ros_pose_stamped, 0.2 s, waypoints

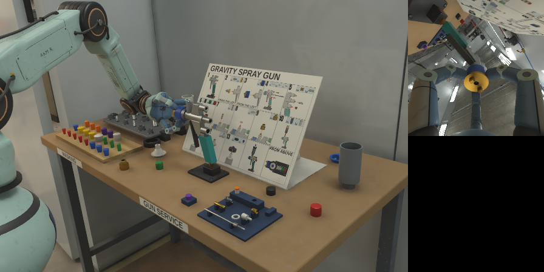R 485 -4 945, -1 -100 0, 33 0 95, 37, tips 0 -26 133, 23 13 132, -23 14 132. Base. Camera -170 -836 1268, 62 70 -35, 73 -68 -7
pose: {position: {x: 0.4850, y: -0.0041, z: 0.9446}, orientation: {x: 0.697, y: 0.114, z: -0.119, w: 0.698}}
gripper: {position: 0.0373}
thumb: {thumb_x: 0.0000, thumb_y: -0.0260, thumb_z: 0.1327}
index: {index_x: 0.0235, index_y: 0.0132, index_z: 0.1324}
middle: {middle_x: -0.0232, middle_y: 0.0139, middle_z: 0.1323}
base: {forward: 0.0000, left: 0.0000, turn_left: 0.000}

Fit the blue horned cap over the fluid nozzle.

pose: {position: {x: 0.4849, y: -0.0039, z: 0.9450}, orientation: {x: 0.696, y: 0.119, z: -0.125, w: 0.697}}
gripper: {position: 0.0216}
thumb: {thumb_x: 0.0000, thumb_y: -0.0158, thumb_z: 0.1280}
index: {index_x: 0.0110, index_y: 0.0066, index_z: 0.1249}
middle: {middle_x: -0.0118, middle_y: 0.0062, middle_z: 0.1258}
base: {forward: 0.0000, left: -0.0001, turn_left: 0.000}
